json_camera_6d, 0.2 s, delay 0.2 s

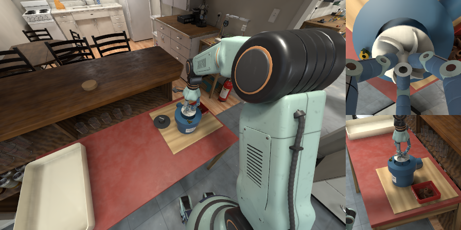R 97 -47 695, -1 63 78, 63 -60 49, 15, tips 0 -16 145, 13 7 146, -14 8 146. Base. Camera 731, 0 -63 -78
{"arm": {"position": [0.097, -0.047, 0.695], "rotation": [-0.775, -0.496, 0.391, 0.632, -0.599, 0.492], "gripper": 0.015, "thumb": [0.000, -0.016, 0.145], "index": [0.013, 0.007, 0.146], "middle": [-0.014, 0.008, 0.146]}, "base": [0.000, 0.000, 0.000]}

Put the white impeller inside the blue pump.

{"arm": {"position": [0.097, -0.032, 0.714], "rotation": [-0.775, -0.496, 0.391, 0.632, -0.599, 0.492], "gripper": 0.000, "thumb": [0.000, -0.001, 0.138], "index": [-0.008, -0.004, 0.133], "middle": [0.006, -0.003, 0.133]}, "base": [0.000, 0.000, 0.000]}
